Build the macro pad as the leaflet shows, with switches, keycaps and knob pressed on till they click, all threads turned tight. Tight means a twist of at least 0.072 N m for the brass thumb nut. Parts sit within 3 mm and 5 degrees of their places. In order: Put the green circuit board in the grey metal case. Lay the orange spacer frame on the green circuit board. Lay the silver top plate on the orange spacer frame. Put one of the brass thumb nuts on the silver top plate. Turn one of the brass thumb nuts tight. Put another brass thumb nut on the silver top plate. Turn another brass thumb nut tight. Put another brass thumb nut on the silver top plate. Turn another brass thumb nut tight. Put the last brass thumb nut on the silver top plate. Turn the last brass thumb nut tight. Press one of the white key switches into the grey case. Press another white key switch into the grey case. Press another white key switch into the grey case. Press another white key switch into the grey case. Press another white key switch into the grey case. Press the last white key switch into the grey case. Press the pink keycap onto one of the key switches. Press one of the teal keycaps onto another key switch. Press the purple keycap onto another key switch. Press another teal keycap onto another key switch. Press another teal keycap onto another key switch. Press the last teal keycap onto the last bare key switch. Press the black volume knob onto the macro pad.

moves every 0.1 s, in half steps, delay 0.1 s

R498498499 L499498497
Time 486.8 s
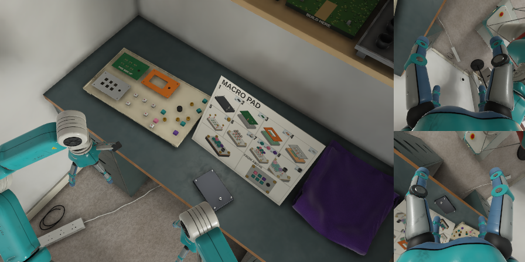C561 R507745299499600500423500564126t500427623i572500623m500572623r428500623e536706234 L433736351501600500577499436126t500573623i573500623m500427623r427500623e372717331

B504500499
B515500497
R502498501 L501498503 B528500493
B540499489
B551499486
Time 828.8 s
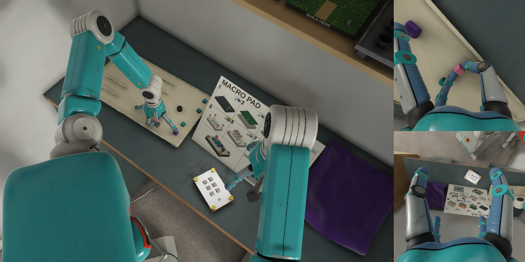C561 R539672316499600500475500597126t500427623i572500623m500572623r428500623e524650253 L471801427503600498445500416016t500514623i596500608m500485623r406500611e433685431

Lt500495500m500504500
Lt500498499m500504498
Lt500495496i498500502m500510494r499500499
Lt500491493i496500504m500516490r503500502
Lt500489493i495500504r505500504
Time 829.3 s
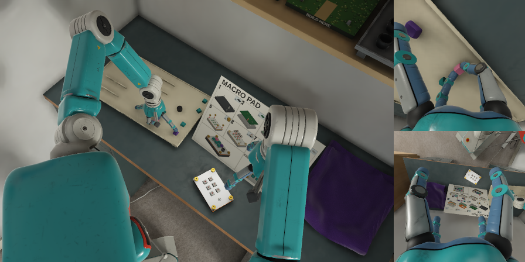C561 R539672316499600500475500597126t500427623i572500623m500572623r428500623e524650253 L471801427503600498445500416011t500512623i595500609m500488622r407500611e433685431

L500488500t500489494i495500504m500514492r505500504
L500478500t500490495i495500504m500514493r503500502
L498474499i495500504r502500501
L498476499i494500504r502500501
L500484500i494500504m500514492r503500502
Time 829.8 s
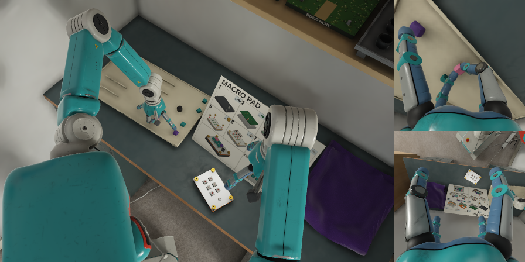C561 R539672316499600500475500597126t500427623i572500623m500572623r428500623e524650253 L471797427503600498445500416010t500511622i589500614m500488622r414500617e431683431

Li494500503r505500503
Li494500503
hold
L498496499i494500503r502500501
L501486492500502500500
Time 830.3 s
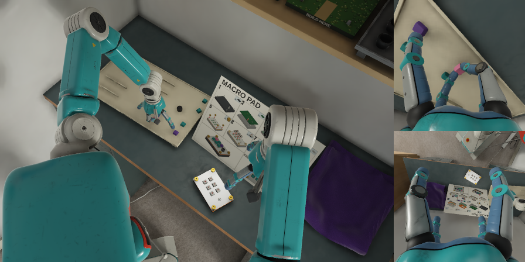C561 R539672316499600500475500597126t500427623i572500623m500572623r428500623e524650253 L472796427503600498445500416010t500511622i580500619m500488622r419500620e430682431

L507476479500506500500
L521476446500512500500r502500501
L534482412500516500500
L545490391500518500500
L549494383500520500500e573522500
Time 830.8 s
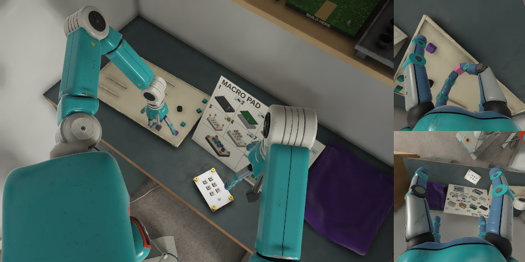C561 R539672316499600500475500597126t500427623i572500623m500572623r428500623e524650253 L476792416502600497439499421010t500511622i576500622m500488622r421500621e431681430

L556496383498522499500
L565498388498522499500
L579498397500520500500
L590498407500520500500
L601498419498520499500
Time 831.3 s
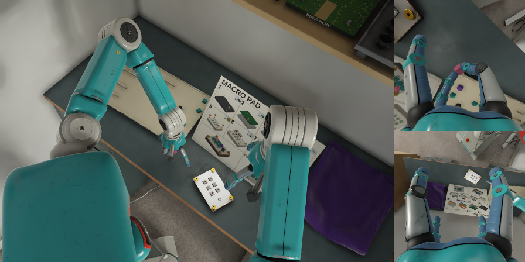C561 R539672316499600500475500597126t500427623i572500623m500572623r428500623e524650253 L492791387501600497425499434010t500511622i576500622m500488622r421500621e455689428

L606500431498522499500e605520447
L605504441500520500500
L594510448500518500500
L561518467498512499500
L530522484
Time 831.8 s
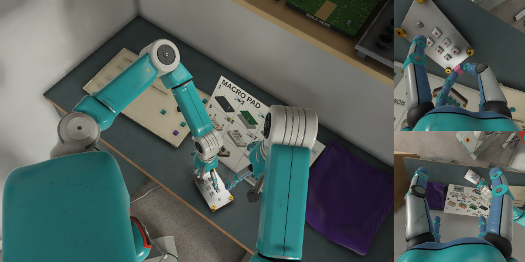C561 R539672316499600500475500597126t500427623i572500623m500572623r428500623e524650253 L520793368500600496414498449010t500511622i576500622m500488622r421500621e481696415

L508514496
hold
L500498500
hold
hold
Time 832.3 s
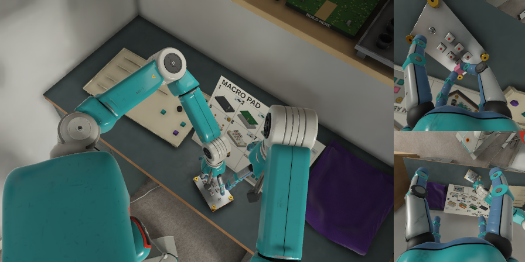C561 R539672316499600500475500597126t500427623i572500623m500572623r428500623e524650253 L524796366501600495413498451010t500511622i576500622m500488622r421500621e484699412

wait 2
L499506497502502501500
L501514498502504501500
L501516498500504500500
L500512500
hold
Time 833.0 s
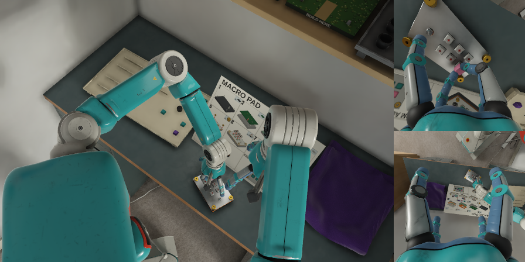C561 R539672316499600500475500597126t500427623i572500623m500572623r428500623e524650253 L524799366500600496412498453010t500511622i576500622m500488622r421500621e485701411

hold
hold
L498506499t500488494m500515492r501500500
L498514499t500488493m500516491
L498520499r501500500
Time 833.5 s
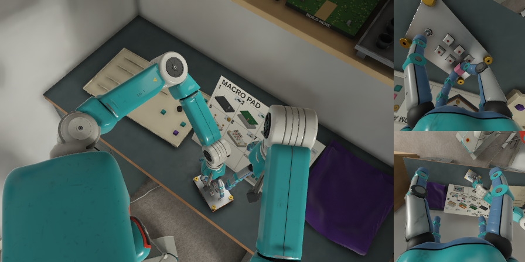C561 R539672316499600500475500597126t500427623i572500623m500572623r428500623e524650253 L524800366501600496412498453010t500511622i576500622m500488622r422500621e485702411

L497526501r502500501
L497524501m500517490
hold
hold
hold
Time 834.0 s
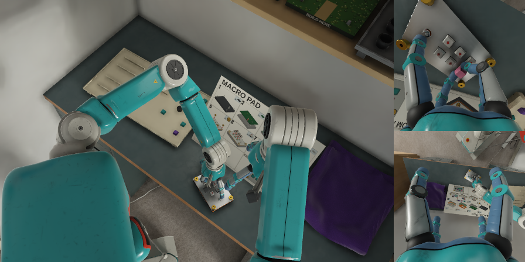C561 R539672316499600500475500597126t500427623i572500623m500572623r428500623e525650253 L525802366501600496412499453011t500513622i576500622m500488621r424500622e486703410

hold
hold
hold
L495506503t500488494m500515493
L495500503t500495498m500506498
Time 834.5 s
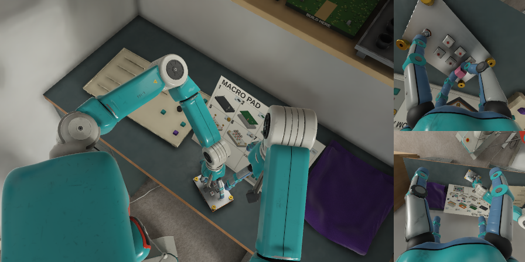C561 R539672316499600500475500597126t500427623i572500623m500572623r428500623e525650253 L525802366501600495412499453011t500513622i576500622m500488621r424500622e486703410

L497496501t500501500m500500499
L497492501t500502500m500499500
L497486501
L497480501t500500499
L498478499t500501500m500500499
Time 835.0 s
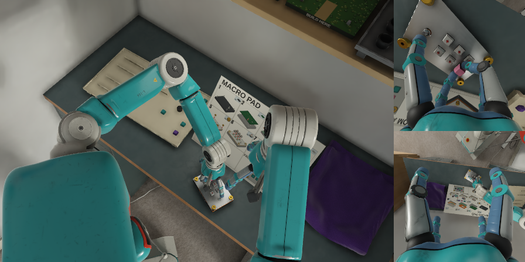C561 R539672316499600500475500597126t500427623i572500623m500572623r428500623e524650253 L524800366500600496412498453016t500515623i576500622m500486622r424500622e485702411

L498478499t500502500i507500497m500499500r493500496
L498472499t500503501i512500493m500497501r488500493
L495464503i512500493r486500491
L480458510501498498500i510500493m500497501r489500493
L457456524503496499500t500501500i510500493r491500494
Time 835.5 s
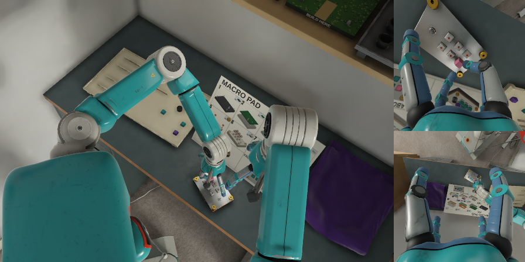C561 R539672316499600500475500597126t500427623i572500623m500572623r428500623e524650253 L523792367501600496412499453020t500517623i588500615m500484622r412500614e482696414

L424468541502496501500i508500494r494500496e445464541
L402484557502496501500r495500496e425466550
L392494564500494500500
L390496568500494500500i501500499
L398498577501494503500
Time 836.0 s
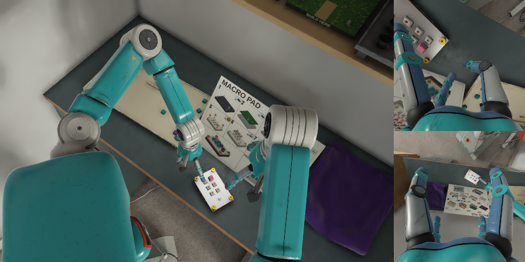C561 R539672316499600500475500597126t500427623i572500623m500572623r428500623e524650253 L498788382501600497414500448022t500518623i596500609m500482623r404500609e461688426

L408498586501494503500
L427498592502496501500i501500499
L443498595502496501500
L463498583
L480498569502496501500
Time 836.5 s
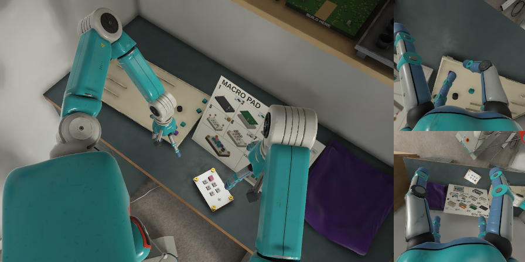C561 R539672316499600500475500597126t500427623i572500623m500572623r428500623e524650253 L481788404501600498417500445022t500518623i595500610m500482623r404500609e439682430

L491498568
L498498573501496503500
L513496571
L533496561500498500500e523498499
L545498537500498500500e538504499
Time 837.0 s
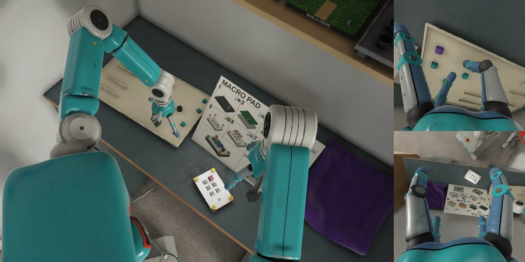C561 R539672316499600500475500597126t500427623i572500623m500572623r428500623e524650253 L481788423500600499418499443022t500518623i595500610m500482623r404500609e432680430

L549498511502498501500
L552502494502496501500
L561504488
L550510488
L532514493
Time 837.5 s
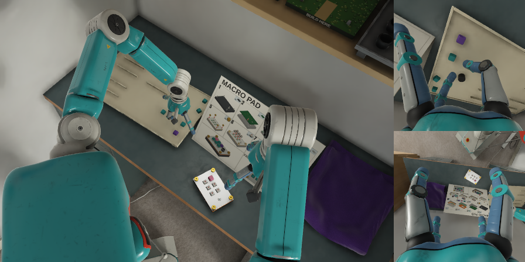C561 R539672316499600500475500597126t500427623i572500623m500572623r428500623e524650253 L496789424500600500419499441022t500518623i595500610m500482623r404500609e444683430

L511510497
L503502499
hold
hold
hold
L498508499
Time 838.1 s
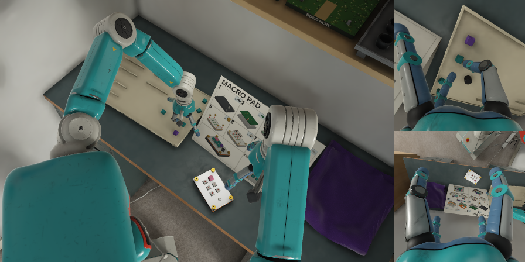C561 R539672316499600500475500597126t500427623i572500623m500572623r428500623e524650253 L499791424500600500419500441022t500518623i595500610m500482623r404500609e448685429

L498522499
L498532499
L500536500
L500530500
L498520499
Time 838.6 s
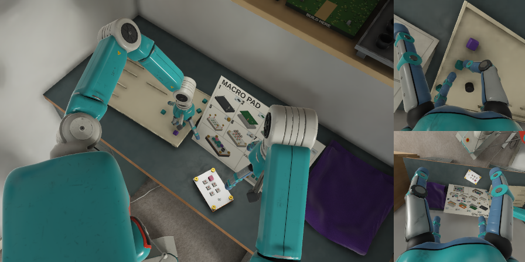C561 R539672316499600500475500597126t500427623i572500623m500572623r428500623e524650253 L499799424500600500420499441022t500518623i595500610m500482623r404500609e452690429

L498510499
hold
hold
Lt500496500m500503500
Lm500504500
Lt500495500
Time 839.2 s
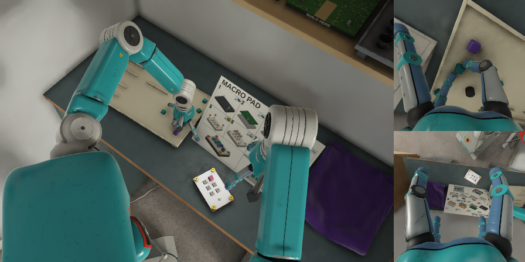C561 R539672316499600500475500597126t500427623i572500623m500572623r428500623e524650253 L499801424500600500419500441021t500517623i595500610m500483623r404500609e453691429

Lt500495500m500504500
Lt500495500m500504500
Lt500498499i501500499m500504498
Lt500495496i499500500m500510494r502500501
Lt500491493i496500503m500516490r505500504
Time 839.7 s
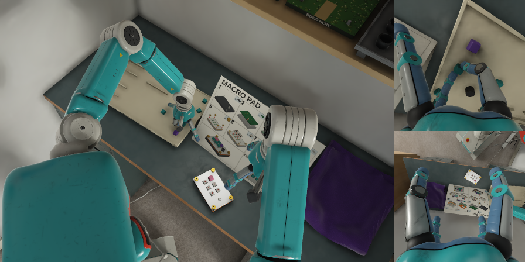C561 R539672316499600500475500597126t500427623i572500623m500572623r428500623e524650253 L499801424500600500419500441013t500512624i595500610m500486624r404500609e453691429

L498496499t500489494i495500504r505500504
L500488500i495500504m500514493r505500504
L500478500i497500502r505500504
L498474499i498500501r505500504
L499476497r506500504
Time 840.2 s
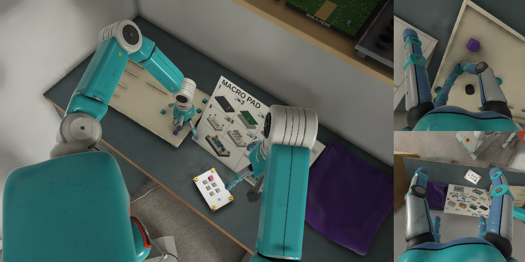C561 R539672316499600500475500597126t500427623i572500623m500572623r428500623e524650253 L499799424500600500420500441011t500512622i587500616m500488622r410500614e452690429

L500482500i497500502m500514492r506500504
Li495500503r505500503
Lr505500503
hold
L498496499
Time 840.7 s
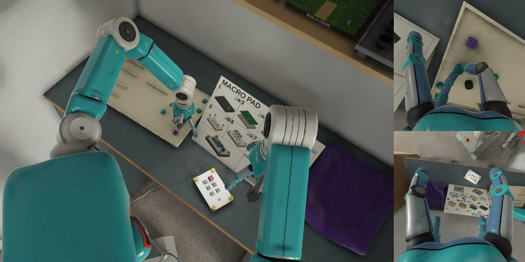C561 R539672316499600500475500597126t500427623i572500623m500572623r428500623e524650253 L499796424500600500419500441011t500512622i582500619m500488622r418500619e450688429

L492486499500502500500
L482476503
L463476509501504498500
L446480512500506500500
L442490511500506500500
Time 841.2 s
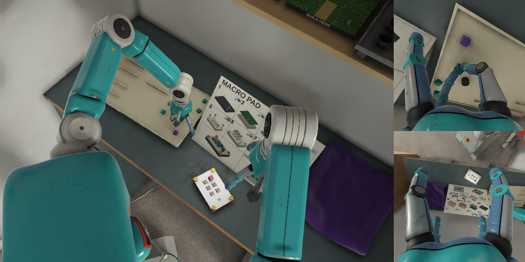C561 R539672316499600500475500597126t500427623i572500623m500572623r428500623e524650253 L495792425500600500418500442011t500512622i581500620m500488622r420500620e446685430

L447496502500504500500
L450498480500504500500
L451496457500506500500
L464496440500508500500e490492499
L483498436500506500500
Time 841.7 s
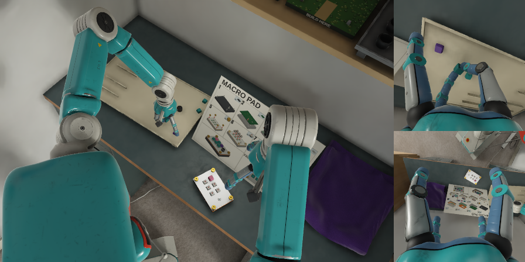C561 R539672316499600500475500597126t500427623i572500623m500572623r428500623e524650253 L481791422500600500415500447011t500512622i580500620m500488622r420500620e435682431

L499498437498506499500
L507498437498506499500
L527498422500506500500
L547498406500508500500
L569498402500510500500e597528487
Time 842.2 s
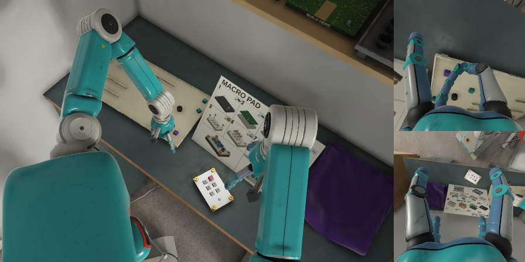C561 R539672316499600500475500597126t500427623i572500623m500572623r428500623e524650253 L481791404500600500412500452011t500512622i580500620m500488622r420500620e440684430

L585498405500512500500e610526476
L593498412500512500500e612526464
L597498418500512500500e606524456
L598498422500510500500e600522448
L600496423499510497500
